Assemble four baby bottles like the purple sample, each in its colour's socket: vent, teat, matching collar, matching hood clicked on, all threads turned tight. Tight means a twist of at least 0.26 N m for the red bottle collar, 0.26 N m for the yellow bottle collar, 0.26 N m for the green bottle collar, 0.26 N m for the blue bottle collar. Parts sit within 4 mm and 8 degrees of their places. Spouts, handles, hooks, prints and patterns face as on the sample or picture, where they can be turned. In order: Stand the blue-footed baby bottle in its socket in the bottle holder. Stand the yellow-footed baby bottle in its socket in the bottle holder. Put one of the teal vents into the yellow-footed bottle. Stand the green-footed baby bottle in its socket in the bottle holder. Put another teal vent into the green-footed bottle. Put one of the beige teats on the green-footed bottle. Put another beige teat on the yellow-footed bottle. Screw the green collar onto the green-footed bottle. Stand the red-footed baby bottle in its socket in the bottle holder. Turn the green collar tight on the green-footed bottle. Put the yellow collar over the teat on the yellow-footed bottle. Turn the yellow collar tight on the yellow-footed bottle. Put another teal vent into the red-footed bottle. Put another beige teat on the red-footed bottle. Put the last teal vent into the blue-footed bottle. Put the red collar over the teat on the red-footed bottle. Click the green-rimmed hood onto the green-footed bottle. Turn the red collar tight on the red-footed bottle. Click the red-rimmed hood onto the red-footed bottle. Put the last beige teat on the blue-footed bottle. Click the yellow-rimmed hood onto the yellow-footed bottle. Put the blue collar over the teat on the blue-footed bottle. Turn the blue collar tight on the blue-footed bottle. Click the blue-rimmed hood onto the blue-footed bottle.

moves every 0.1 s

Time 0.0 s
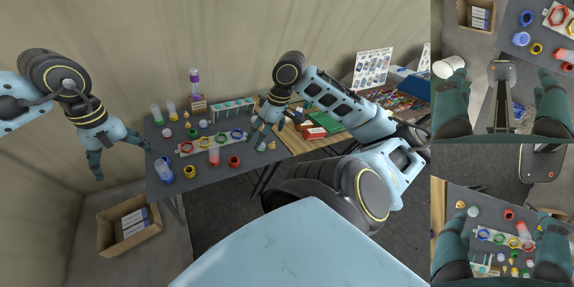C549 R542595342500600500423500437112t519434631i519566631m481566631r481434631e601567302 L436584308500600500577500563112t519566631i519434631m481434631r481566631e398540242

R500499498t500501500i500499500m500499500r500501500 L500499498
R493498498t500512500i500488500m500488500r500512500 L502494496
R482496497e491496517 L505484492
R465497495t500511500i500489500m500489500r500511500e486491528 L510472486
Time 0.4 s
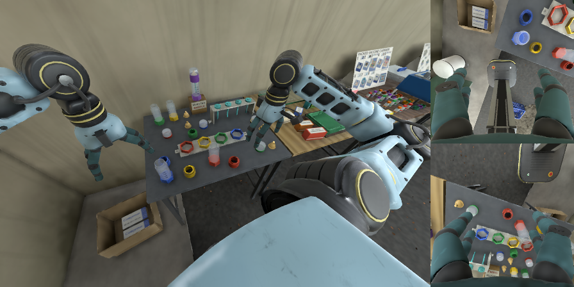C549 R539595342500600499423500437094t519445631i519556632m481556632r481444632e600567304 L437581307500600500577500563112t519566631i519434631m481434631r481566631e398539241

R450501494t500511499i500490499m500490499r500510499e479482538 L515462479
R439505493t500511500i500490500m500490500r500511500e473471543 L518459475
R433508492t500511500i500489500m500489500r500511500 L520460473e504473490
R432510491t500505500i500490500m500490500r500510500 L518470476e504474490
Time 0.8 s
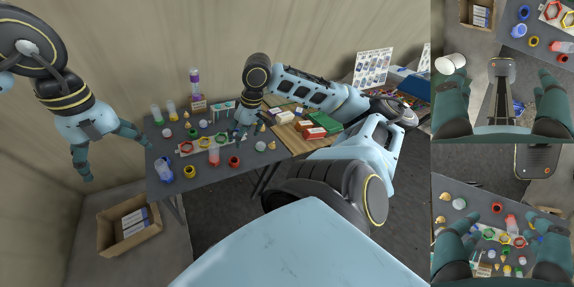C549 R520596340501600500423501436070t519458631i519544631m481544631r481456631e593559317 L442569300500600500577500563112t519566631i519434631m481434631r481566631e399533239

R432512491t500504500i500496500m500496500r500504500 L514481481
R432513491t500503500i500496500m500496500r500504500e447449536 L509491487
R431514492t500504500i500496500m500496500r500504500e440448531
R431514492t500509499i500486499m500486499r500514499e434450525
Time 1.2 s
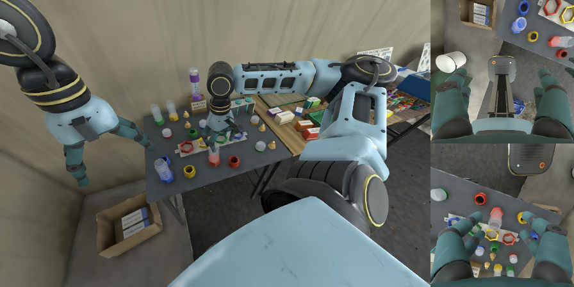C549 R499600338502600499423501437061t519462631i519539631m481539631r481461631e576543329 L445565296500600500577500563112t519566631i519434631m481434631r481566631e400528237

R432515492t500504499i500494499m500494499r500506499e429455519
R432516492t500498500i500502500m500502500r500498500e426462513
R432516492i500506500m500506500e425475510
R432517492
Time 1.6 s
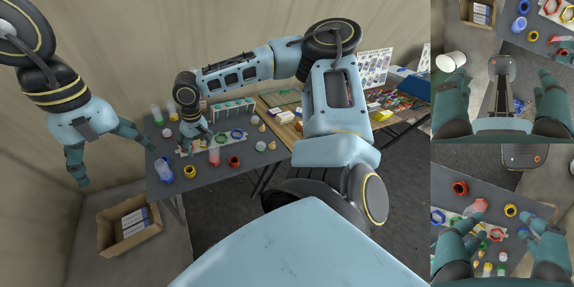C549 R478605336502600499422501437058t519462631i519537631m481537631r481463631e553529335 L446566296500600500577500563112t519566631i519434631m481434631r481566631e400528237

R431518491
R432519491e433515505
R446515492e451525506
R467510494e473523505
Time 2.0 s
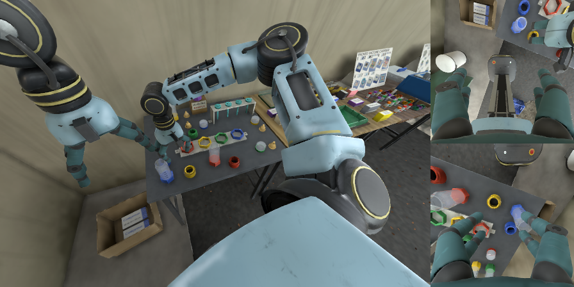C549 R459611334502600500423501437060t519462631i519538631m481538631r481462631e532531336 L446566296500600500577500563112t519566631i519434631m481434631r481566631e400528237

hold
R496501498501500502500
hold
hold
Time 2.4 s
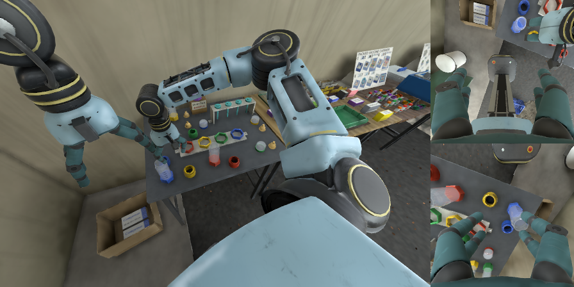C549 R456611334500600500423500437060t519462631i519538631m481538631r481462631e529534337 L446565296500600500577500563112t519566631i519434631m481434631r481566631e400528237

hold
hold
hold
L501499498
R501499498 L501499497
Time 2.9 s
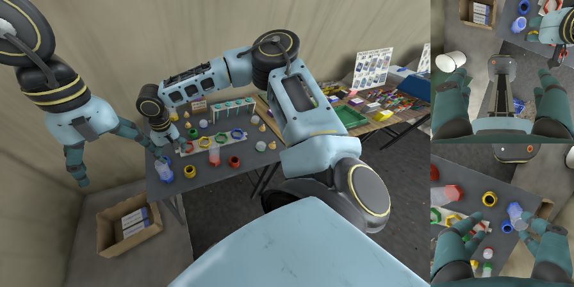C549 R456612334500600500423500437060t519462631i519538631m481538631r481462631e530534337 L446565296500600500577500563112t519566631i519434631m481434631r481566631e400528237

hold
hold
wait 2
R501499500
R504499503500502501500
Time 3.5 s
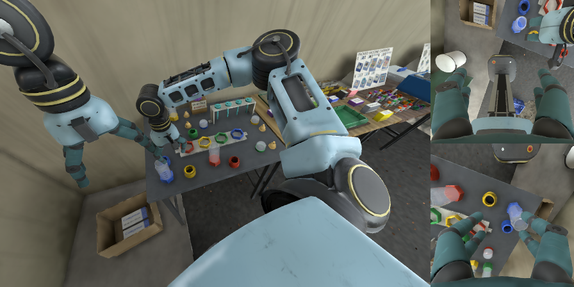C549 R456611333500600500423500437060t519462631i519538631m481538631r481462631e530534337 L446565295500600500577500563112t519566631i519434631m481434631r481566631e400528237

R510500509500504501500
R518500517500508502500e518496501
R528501525500512502500e527493500
R537501531500517504500e536491499
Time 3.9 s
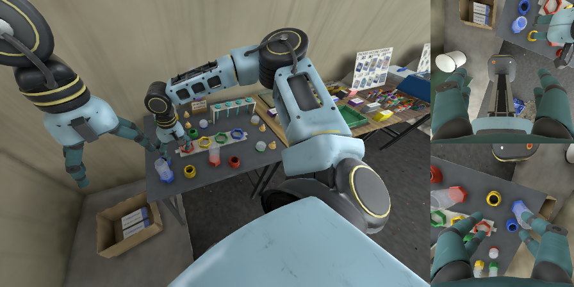C549 R461612338498600500418499442060t519462631i519538631m481538631r481462631e535533337 L446565295500600500577500563112t519566631i519434631m481434631r481566631e400528237

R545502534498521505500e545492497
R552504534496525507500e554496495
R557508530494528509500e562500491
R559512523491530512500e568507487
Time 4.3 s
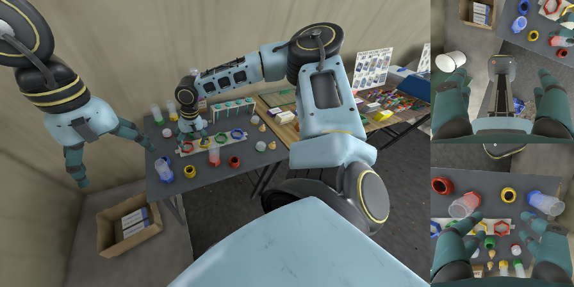C549 R476613349491600498407491465060t519462631i519538631m481538631r481462631e552532336 L446565295500600500577500563112t519566631i519434631m481434631r481566631e400528237

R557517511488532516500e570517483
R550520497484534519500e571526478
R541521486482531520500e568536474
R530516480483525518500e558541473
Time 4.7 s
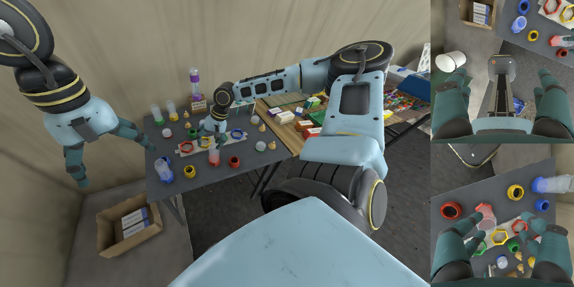C549 R491618352473596491404472498060t519462631i519538631m481538631r481462631e575539329 L446565295500600500577500563112t519566631i519434631m481434631r481566631e400528237

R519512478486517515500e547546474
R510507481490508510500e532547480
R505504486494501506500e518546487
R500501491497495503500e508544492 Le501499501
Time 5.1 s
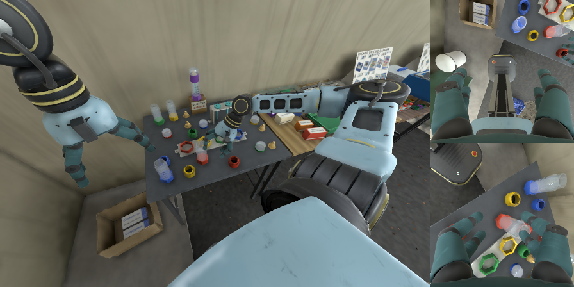C549 R496622346455588484412458520060t519462631i519538631m481538631r481462631e588554322 L445565296500600500577500563112t519566631i519434631m481434631r481566631e399528237

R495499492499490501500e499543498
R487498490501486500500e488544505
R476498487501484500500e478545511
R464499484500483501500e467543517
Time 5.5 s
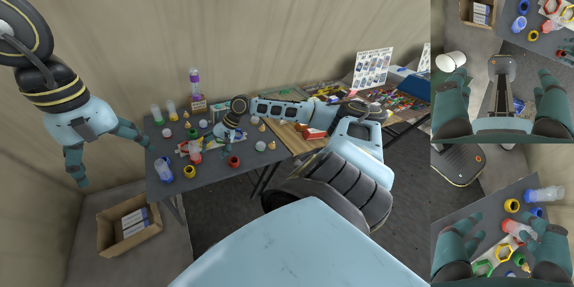C549 R495622344455587478411457512060t519462631i519538631m481538631r481462631e586567322 L445565296500600500577500563112t519566631i519434631m481434631r481566631e399528237

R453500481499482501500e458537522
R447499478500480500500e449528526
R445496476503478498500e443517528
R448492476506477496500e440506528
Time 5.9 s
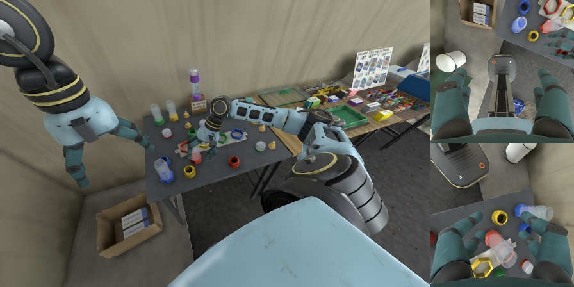C549 R479622337462587468410457491060t519462631i519538631m481538631r481462631e572577329 L445566296500600500577500563112t519566631i519434631m481434631r481566631e400528237

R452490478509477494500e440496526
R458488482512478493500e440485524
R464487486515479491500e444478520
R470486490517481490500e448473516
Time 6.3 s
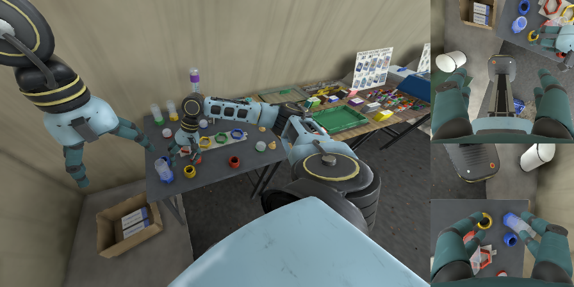C549 R465619331476592470413466464060t519462631i519538631m481538631r481462631e554575337 L446565295500600500577500563112t519566631i519434631m481434631r481566631e400528237

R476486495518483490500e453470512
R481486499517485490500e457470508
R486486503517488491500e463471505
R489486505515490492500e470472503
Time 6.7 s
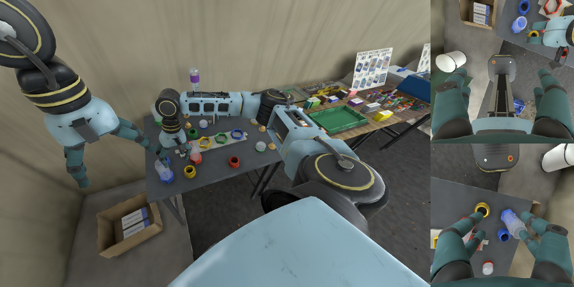C549 R459616330490598483418482446060t519462631i519538631m481538631r481462631e540566340 L446566295500600500577500563112t519566631i519434631m481434631r481566631e400528237

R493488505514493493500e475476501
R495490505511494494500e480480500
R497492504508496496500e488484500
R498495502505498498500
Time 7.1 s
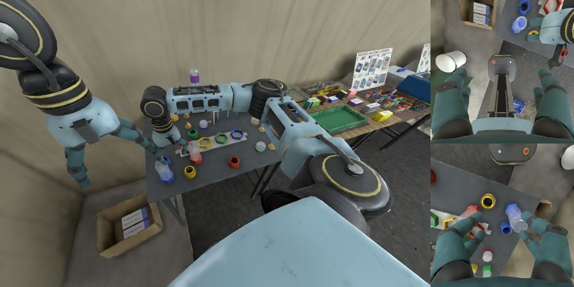C549 R456613333499600498422498437060t519462631i519538631m481538631r481462631e533559341 L446566295500600500577500563112t519566631i519434631m481434631r481566631e400528237

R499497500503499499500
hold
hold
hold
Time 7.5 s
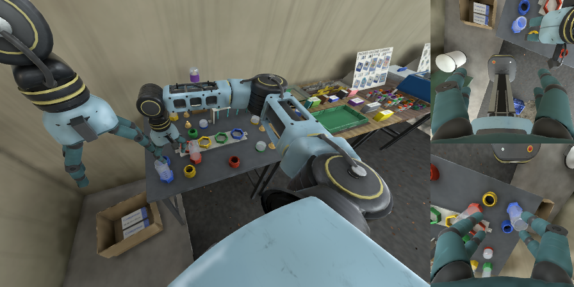C549 R456611333500600500423500437060t519462631i519538631m481538631r481462631e532557341 L446565295500600500577500563112t519566631i519434631m481434631r481566631e400527237

R489499498
R477501497
R465508496
R460516495
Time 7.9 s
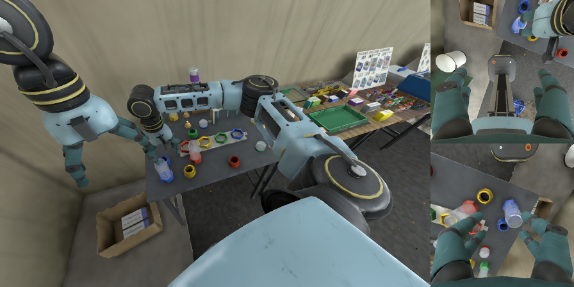C549 R449612333500600500423500437060t519462631i519538631m481538631r481462631e527557340 L446565295500600500577500563112t519566631i519434631m481434631r481566631e400527237

R467520496500500500500
R477518496
R489512498
hold
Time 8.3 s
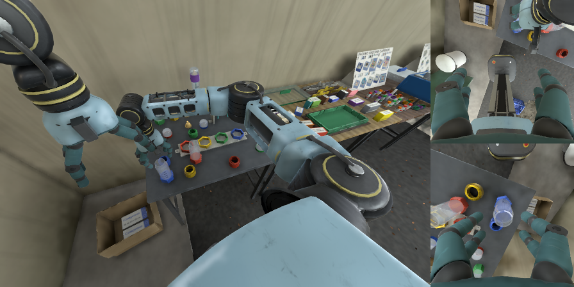C549 R442618332501600500423500437060t519462631i519538631m481538631r481462631e518560337 L446565295500600500577500563112t519566631i519434631m481434631r481566631e400527237

hold
hold
hold
R493509507t500505500i500495500m500495500r500505500
R487518514
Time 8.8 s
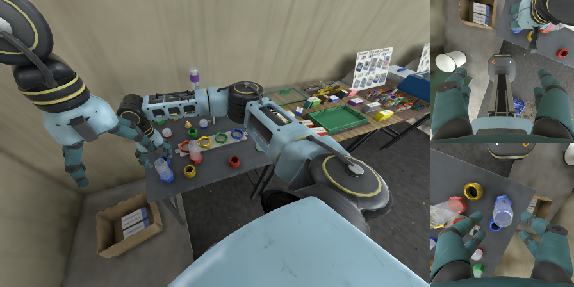C549 R441619333500600500423500437059t519462631i519538631m481538631r481462631e518560337 L446565295500600500577500563112t519566631i519434631m481434631r481566631e400527237

R487525514t500505500i500495500m500495500r500505500
R492524508t500504499i500493499m500493499r500507499
R497520503t500501500i500499500m500499500r500501500
R500513500
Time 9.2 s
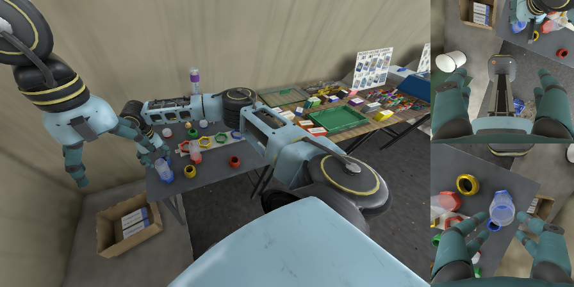C549 R438625336500600500423500437047t519468631i519532631m481532631r481468631e514564335 L446565295500600500577500563112t519566631i519434631m481434631r481566631e400527237

R501507499
R501503499i500501500m500501500r500499500
hold
hold
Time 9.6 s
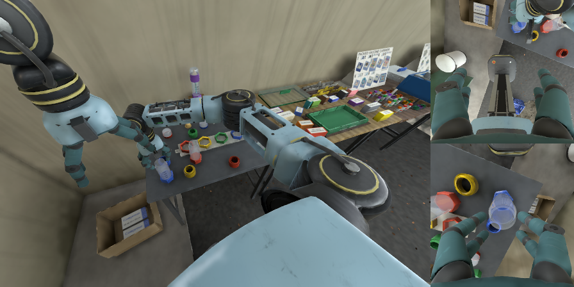C549 R438628336500600500423500437049t519467631i519533631m481533631r481467631e514565335 L446565295500600500577500563112t519566631i519434631m481434631r481566631e400527237

hold
Rt500506500i500494500m500494500r500506500
Rt500512500i500488500m500488500r500512500
Rt500512500i500488500m500488500r500512500
Rt500512500i500488500m500488500r500513500
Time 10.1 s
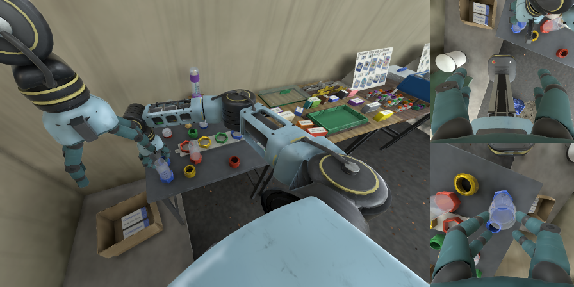C549 R438628336500600500423500437036t519475632i519527631m481524631r481476631e514565335 L446565295500600500577500563112t519566631i519434631m481434631r481566631e400527237

Rt500503499i500494499m500497499r500504499
Rt500509496i500483494m500490496r500511495
Rt500515494i500473490m500482492r500518491
Rt500518493i500472489m500481491r500519491
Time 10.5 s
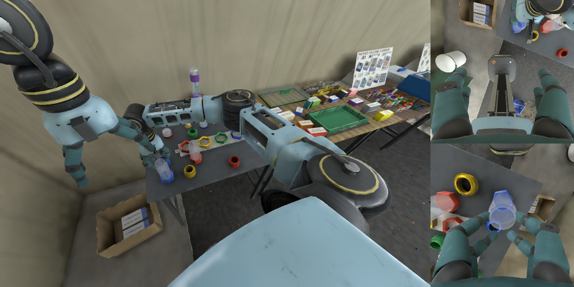C549 R438628336500600500423500437034t519475631i519526631m481513628r481488628e514565335 L446565295500600500577500563112t519566631i519434631m481434631r481566631e400527237

Rt500520494i500471489m500485494r500514494
R501496499m500492497r500508497
R501491499t500519494r500507497
R505482497
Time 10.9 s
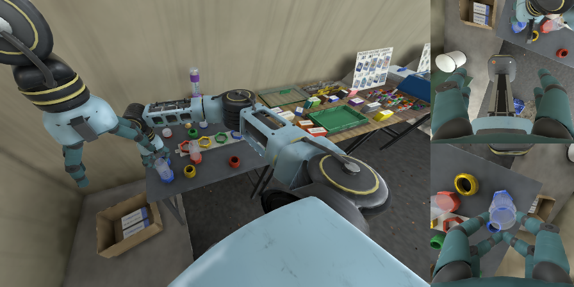C549 R438627336500600500423500437034t519476631i519526631m481506626r481495625e514564335 L446565295500600500577500563112t519566631i519434631m481434631r481566631e400527237

R511474494e509488505
R525468489e524483510
R539464484
R550464480
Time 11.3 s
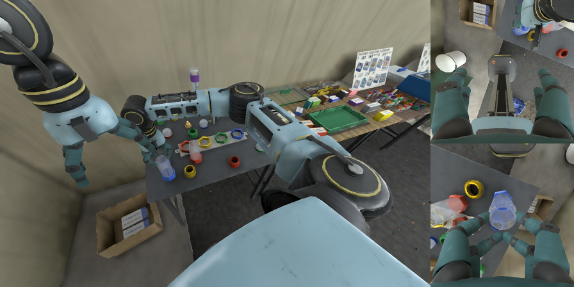C549 R444618334499600501423500437034t519476631i519526631m481506626r481495625e521560338 L446565295500600500577500563112t519566631i519434631m481434631r481566631e400527237

R556466477
R558469476
R559472475
R555478477
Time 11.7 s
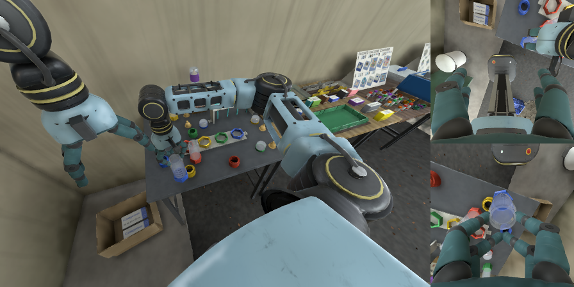C549 R461608327499600501423500437034t519476631i519526631m481506626r481495625e537556341 L446565295500600500577500563112t519566631i519434631m481434631r481566631e400527237

R550484479
R538493483
R526499488
R514502492
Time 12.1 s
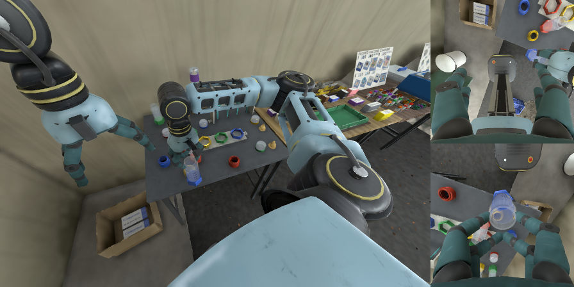C549 R474604322499600501423500437034t519476631i519526631m481506626r481495625e548555341 L446564296500600500577500563112t519566631i519434631m481434631r481566631e400527237

hold
hold
hold
hold
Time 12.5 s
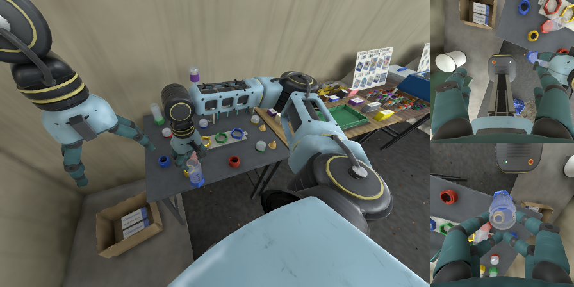C549 R476605321500600500423500437034t519476631i519526631m481506626r481495625e550555340 L446565296500600500577500563112t519566631i519434631m481434631r481566631e400527237

B502499498
B507496494
B515492487
B523487480
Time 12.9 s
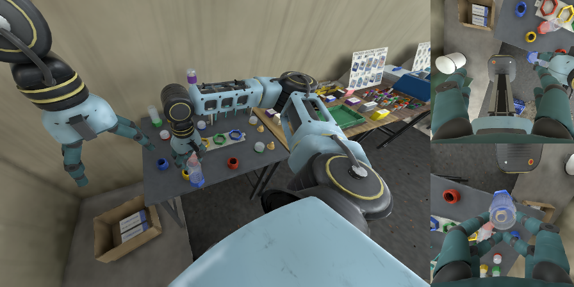C548 R476605322500600500423500437034t519476631i519526631m481506626r481495625e549555342 L445564296500600500577500563112t519566631i519434631m481434631r481566631e400528238

B531482473
B538477467
B544474461
B548471456
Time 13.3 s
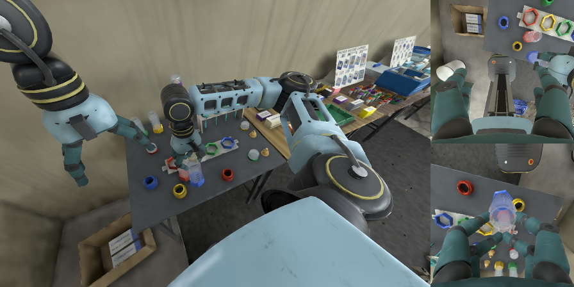C549 R476605321500600500423500437034t519476631i519526631m481506626r481495625e550555341 L445565296500600500577500563112t519566631i519434631m481434631r481566631e400528237

B552468453
B555466451
B557465449
B557465449
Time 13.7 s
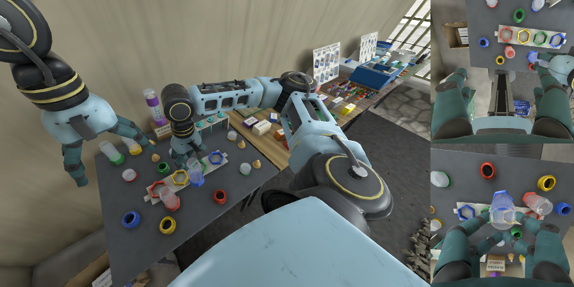C549 R476605321500600500423500437034t519476631i519526631m481506626r481495625e548555338 L446565296500600500577500563112t519566631i519434631m481434631r481566631e401527231

B556466449
B554467451
B551469453
B548471458
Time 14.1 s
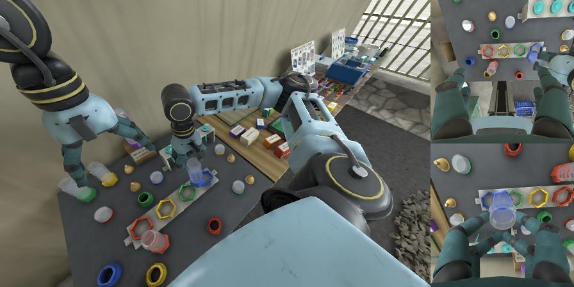C549 R476605321500600500423500437034t519476631i519526631m481506626r481495625e549555338 L446565295500600500577500563112t519566631i519434631m481434631r481566631e401527232

B543474462
R500499498 B537478467
B530483473
B522487480
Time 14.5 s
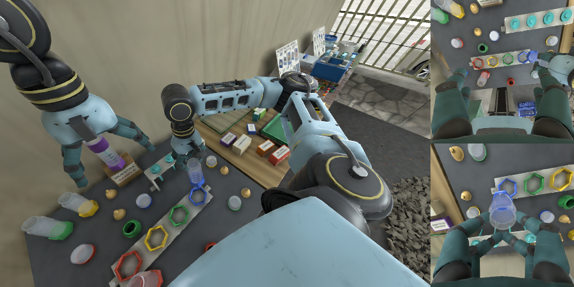C549 R476605320500600500423500437034t519476631i519526631m481506626r481495625e549555338 L446565295500600500577500563112t519566631i519434631m481434631r481566631e400527233

B514492487
B506496494
hold
hold
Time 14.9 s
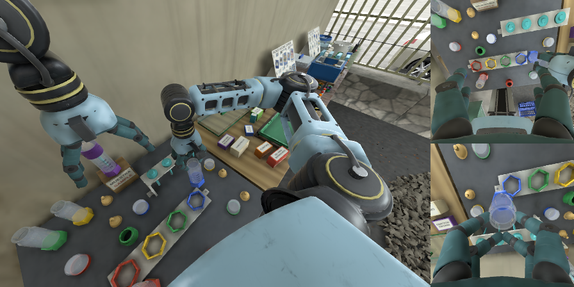C549 R476605321500600500423500437034t519476631i519526631m481506626r481495625e550555340 L446564295500600500577500563112t519566631i519434631m481434631r481566631e400527236

hold
hold
hold
hold
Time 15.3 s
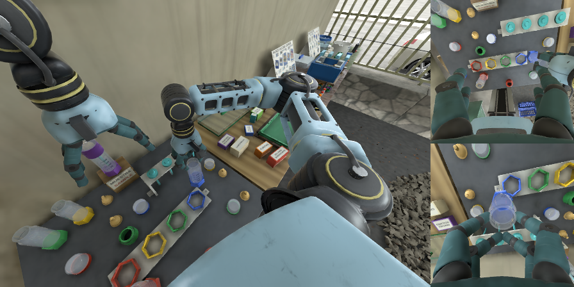C549 R476605321500600500423500437034t519476631i519526631m481506626r481495625e550555340 L446565296500600500577500563112t519566631i519434631m481434631r481566631e400527236

hold
hold
R498499493500494500500 L488502497500495500500t500489500i500511500m500511500r500489500
R496499488500488500500 L475506497500490500500t500488500i500512500m500512500r500488500
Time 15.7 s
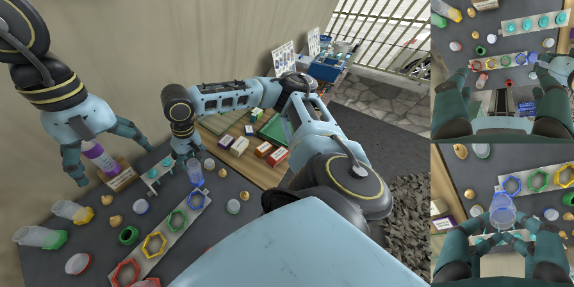C549 R476605321500600500423500436034t519476631i519526631m481506626r481495625e550555341 L445565295500600500577500564111t519564631i519436631m481436631r481564631e400527237

R493504481500482500500 L457515495500484500500t500489500i500511500m500511500r500489500
R490510475500479500500 L445524493500481500500t500489500i500511500m500511500r500489500
R489516472500477500500 L438531492500480500500t500489500i500511500m500511500r500489500
R489519472500476500500 L436534492500480500500t500489500i500511500m500511500r500489500
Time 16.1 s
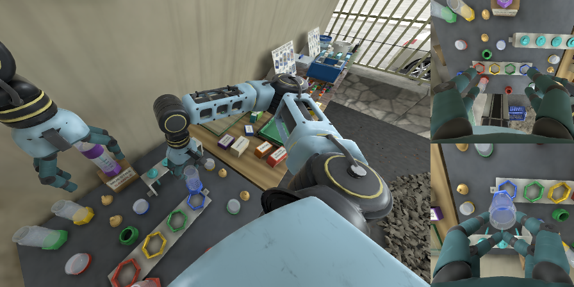C549 R473608313500600500441500419034t519476631i519526631m481506626r481495625e545556341 L428572294501600500562500579077t519546631i519452632m481452632r481548632e393532229

R491520475500476500500 L437536492500479501500t500491500i500511500m500511500r500489500
R493520479500477500500 L437537493500479501500t500496500i500504500m500504500r500496500
R496517485500481500500 L437538493500479501500t500497500i500504500m500504500r500496500
R498512491500486500500 L437539493500479501500i500503500m500503500r500497500
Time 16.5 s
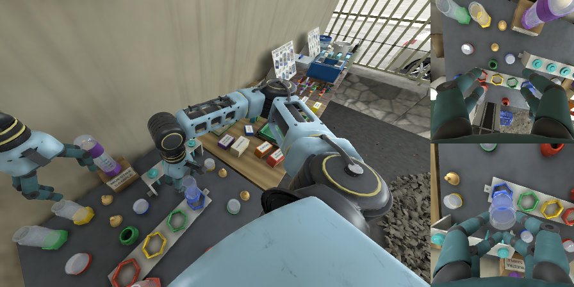C549 R471614308500600500460500408034t519476631i519526631m481506626r481495625e540560341 L410583293501600500544500590065t519540631i519459632m481459632r481541632e387539220

R499507496 L438540493500479501500t500492499i500512499m500512499r500488499
R500503498 L438540493500479501500t500497499i500505499m500505499r500495499
L439540493500480501500t500501500i500499500m500499500r500501500e494515487
L439541494501480501500i500496500m500496500r500504500
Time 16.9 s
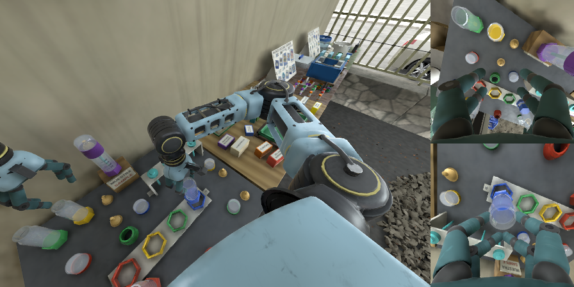C549 R471616307500600500467500406034t519476631i519526631m481506626r481495625e539560341 L388597290501600499520500598057t519537631i519464631m481464631r481536631e384545214

L440541494501480501500
L441542494501479501500
L447540494500479501500
L454537495500480501500
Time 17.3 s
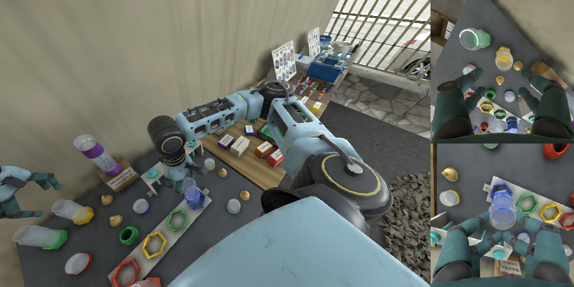C549 R471616307500600500466500406034t519476631i519526631m481506626r481495625e539560341 L369610289501600500497500600060t519538631i519462631m481462631r481538631e383550213

Ri500470488 L467530496500484502500
L479522498501488502500
L490512499501493501500
hold
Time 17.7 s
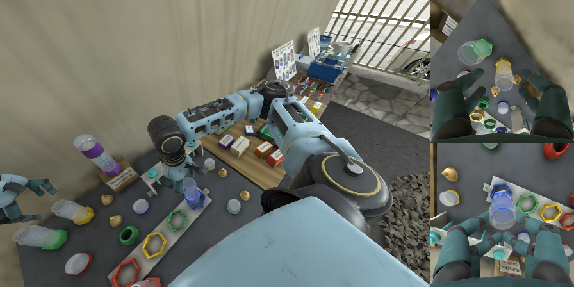C549 R471616307500600500466500406034t519476631i519526631m481506626r481495625e539560341 L362617288500600500484500599060t519538631i519462631m481462631r481538631e383553214

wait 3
L501499500
R502500499 L501499500500499501500
R506505499 L501499499500494500500
R511510498500501501500 L502498498500489500500
